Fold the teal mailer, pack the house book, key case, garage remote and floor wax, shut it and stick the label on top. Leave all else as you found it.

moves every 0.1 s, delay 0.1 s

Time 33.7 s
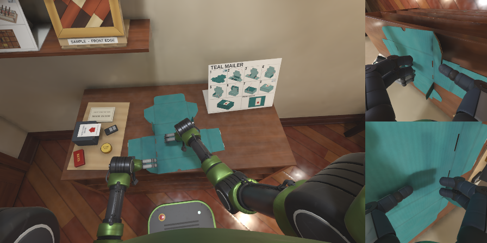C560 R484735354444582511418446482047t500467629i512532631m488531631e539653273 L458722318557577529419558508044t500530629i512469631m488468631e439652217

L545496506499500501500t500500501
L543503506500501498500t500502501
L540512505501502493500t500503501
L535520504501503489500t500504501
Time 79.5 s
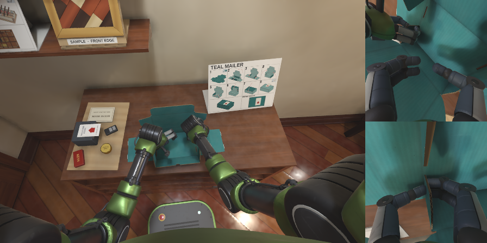C560 R517736357484598513402486485000t500494626i512508630m488507629e541653272 L482711345546575547438565457021t500520630i512482630m488482630e440656244

L483491487492444507500
R500506499 L485497490490443507500
L485501492489443503500
L485502493489444499500
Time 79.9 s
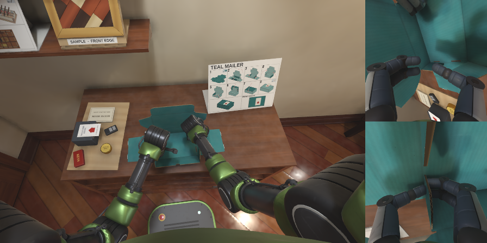C560 R516736358484598513402486485000t500494626i512508630m488507629e541653272 L474706340507581559473558423020t500519630i512482630m488482630e440656243

L484503493489445494500
L483503494489446490500
Rt500509496i500485489 L482503493487447487500
L482503494485449484500
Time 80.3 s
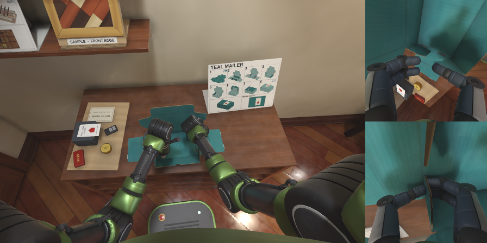C560 R516736357484598513402486485000t500494626i512508630m488507629e540653272 L468707338478588542528547416020t500519630i512482630m488482630e443655250

L482503494481450482500
L481503496477451481500
L481503496472452480500
L480503496469452479500
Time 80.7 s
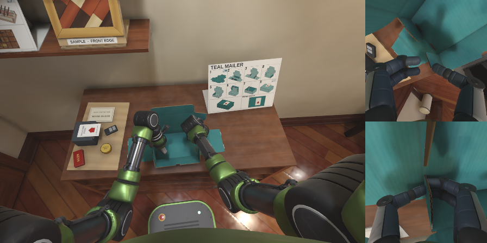C560 R516736357484598513402486485000t500494626i512508630m488507629e540653272 L463708335480597509578522441020t500519630i512482630m488482630e442655256

L479503495469452478500
L479504494472451477500
Rt500509497i500484488m500488494 L480506494477449479500
L482507494481448483500
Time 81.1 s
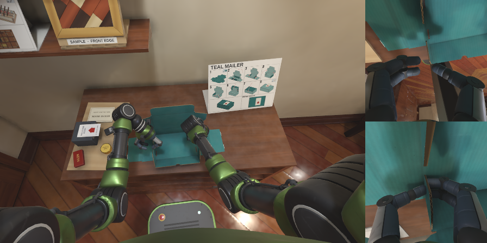C560 R516736357484598513402486485000t500494626i512508630m488507629e541653272 L457710333509595471599487490020t500519630i512482630m488482630e438653265

L484510494484447490500
L486511495485446495500
L488514496485446497500
L489514496484445497500
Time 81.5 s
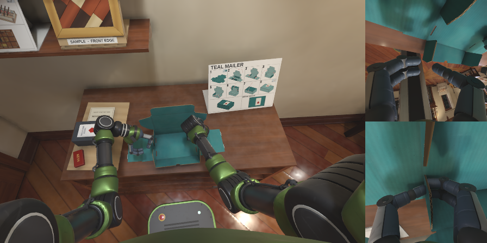C560 R517736357484598513402486485000t500494626i512508630m488507629e541653272 L452712331543585468583478551020t500519630i512482630m488482630e435654258

L490515496483445495500
L490515496484445493500
L492513496487452492500
Rt500508498i500484487 L493511496491461493500
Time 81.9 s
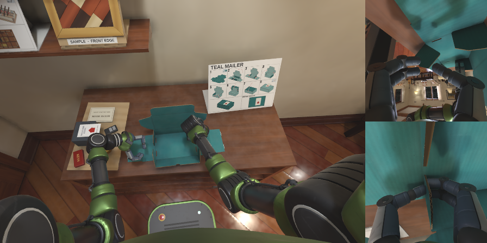C560 R517736357484598513402486485000t500494626i512508630m488507629e541653272 L448717331562577485535489593020t500519630i512482630m488482630e438656245

L495509497493468493500
L496508497495472494500
L497506498497480496500
hold
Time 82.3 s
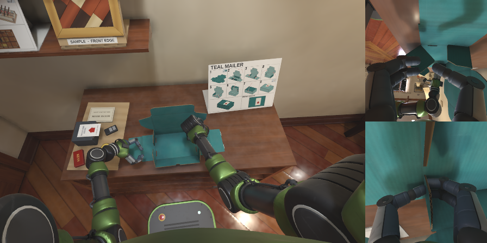C560 R517736358484598513402486485000t500494627i512508630m488507629e541653272 L446720331571570508490499599020t500519630i512482630m488482630e443655233

hold
hold
hold
hold
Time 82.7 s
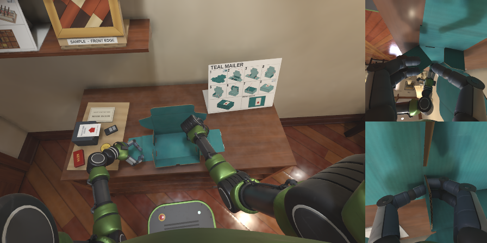C560 R516736358484598513402486485000t500494627i512508629m488507629e541653272 L446721331571569512484500599020t500519630i512482630m488482630e444655232

hold
L501499499
hold
L501499499
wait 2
Lt500503503i500497503m500497503
Lt500523512i500478512m500478512
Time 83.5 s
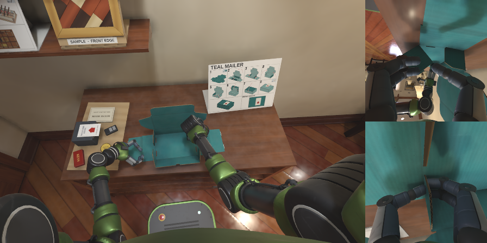C560 R516736358484598513402486485000t500494627i512508629m488507629e541653272 L446721330571570512484500599021t500520630i512482630m488482630e444655232

Lt500552512i500446512m500446512
Rt500508499i500483486 Lt500569498i500428497m500427497
Lt500558487i500439486m500439486
Li500465484
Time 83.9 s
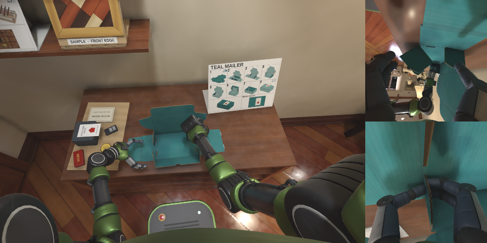C560 R516736358484598513402486485000t500494627i512508629m488507629e541653272 L446721330571570512484500599126t500588637i512411637m488411637e444655232

Lt500515490m500487491
hold
hold
L513506501499500501500
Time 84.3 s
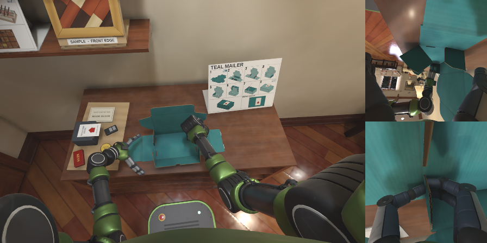C560 R516736358484598513402486485000t500493628i512508629m488507629e541653272 L446721330571569512484500599126t500602627i512399629m488398629e444655232

L525513503499501503500
L534519504499501504500
L535520504499502505500
L530522504499501504500
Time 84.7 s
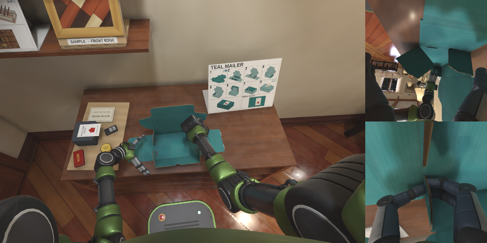C560 R516736358484598513402486485000t500493628i512508629m488507629e541653272 L453725331569572510485500599126t500603627i512399629m488398629e443655231

L522524504500501503500
L513526505500500502500
L507524507
Rt500509496i500484486 L502517511
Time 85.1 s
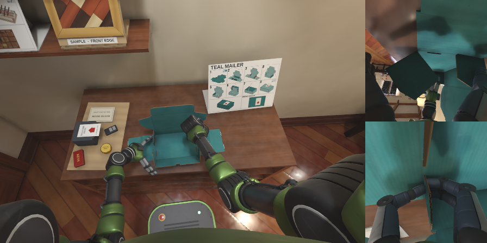C560 R516736358484598513402486485000t500493628i512508629m488507629e541653272 L460733332566574509486500599126t500603627i512399629m488398629e441655233

L500510515
L499505518
L498502520
L498500521
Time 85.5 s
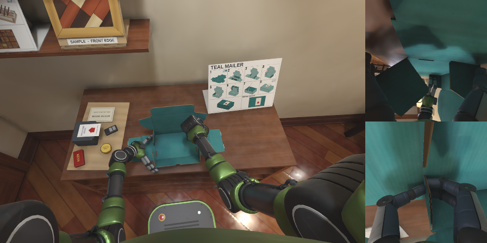C560 R516736357484598513402486485000t500493628i512508629m488507629e541653272 L461737337566574509486500599126t500603627i512399629m488398629e440656238

L498500520
L499500515
hold
hold
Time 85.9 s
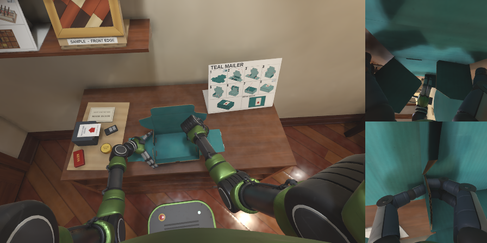C560 R517736358484598513402486485000t500493628i512508629m488507629e541653272 L460737343567574509487500599126t500603627i512399629m488398628e439656246

hold
hold
L504500502500502500500
L507499504500505500500
L509499504500508499500
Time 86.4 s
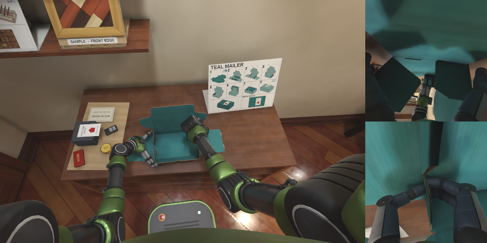C560 R517736358484598513402486485000t500493628i512508629m488507629e541653273 L460737344567574508488500599126t500603627i512399629m488397628e439656246

L510497503500507498500
L509495501501504493500
L508491500501501489500
L507489499501498484500
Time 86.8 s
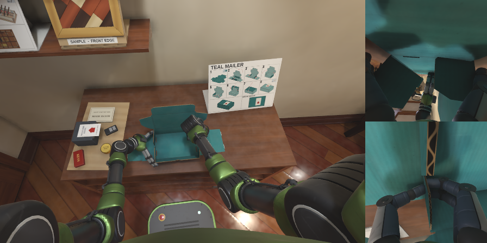C560 R517736358484598513402486485000t500493628i512507629m488506628e541653272 L463735344572569503496500600126t500603627i512399629m488397628e438655250

L507488498501497482500
Rm500490496 L505489498501497480500
L504490498502498478500
L502491499502498477500
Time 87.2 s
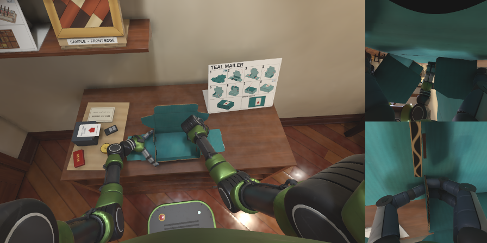C560 R517736358484598513402486486000t500493628i512507629m488506629e541653272 L464732344583555506493500600126t500603626i512399629m488397628e437655252

L502492499502498477500
L501494500501499483500
hold
L501498500
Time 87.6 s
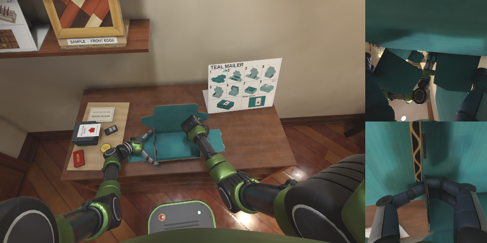C560 R517736357484598513402486486000t500493628i512507629m488506629e541653272 L465729344594535508492500600126t500603627i512399629m488398629e434654258

hold
hold
L501502499499499502500t500495503i500505503
L500505500499499505500t500487509i500513508
L499507500499499507500t500501499i500513508
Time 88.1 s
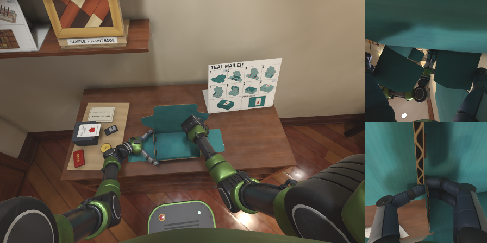C560 R517736358484598513402486485000t500493628i512507629m488506629e541653272 L465729344594534508492500600126t500601628i512400630m488398628e434654259

L500508501499500508500t500504497i500512508
L500508502498500509500t500495503i500501500m500503502
L499507505499500509500i500499499m500504503
L499505505
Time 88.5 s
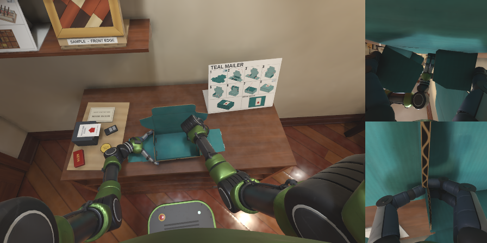C560 R517736358484598513402486485000t500493628i512507628m488506629e541653272 L464731344591542508491500600126t500599629i512411637m488398628e435654258

L500503505t500498502i500502501
Li500503502
hold
Lt500500499i500503502
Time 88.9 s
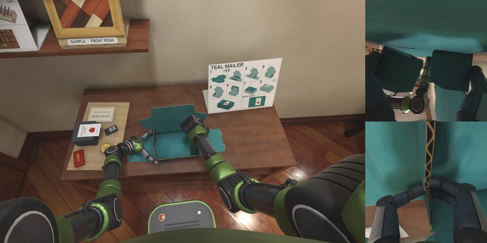C560 R517736358484598513402486485000t500493628i512507628m488506629e541653272 L463733346588546508491500600126t500595633i512410636m488398629e435654258

L501500501500499501500i500504502m500503503
hold
Lt500498502i500499500
Lm500505504
Li500501500
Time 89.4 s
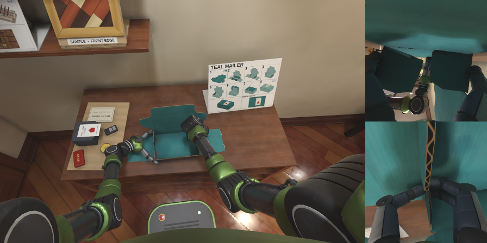C560 R517736358484598513402486485000t500493628i512507628m488506629e541653272 L463733346588546508491500600126t500594633i512410636m488397628e435654258

Lt500499501i500502501
hold
L501500501
L500500501499500501500
L500500501499501501500
L500500501
L500500501500501500500t500499500
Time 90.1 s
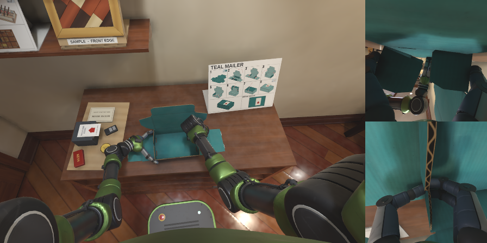C560 R517736358484598513402486485000t500493628i512507628m488506629e541653272 L463733346588547507492500600126t500594633i512410636m488398629e435654259

hold
Lt500497502i500503502m500506505
Lt500496502i500504502m500507505
hold
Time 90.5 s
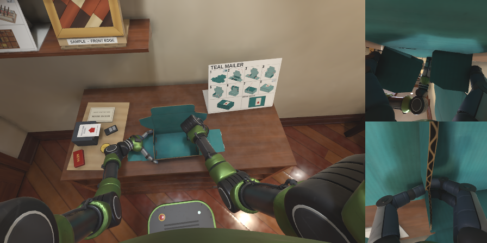C560 R517736357484598513402486485000t500493628i512507628m488506629e541653272 L463733346588546506493500600126t500594633i512410637m488398629e434654260

Lt500497502
hold
Lm500504503
Lt500497502m500503502
Rt500510496i500485488m500490495
L500500500
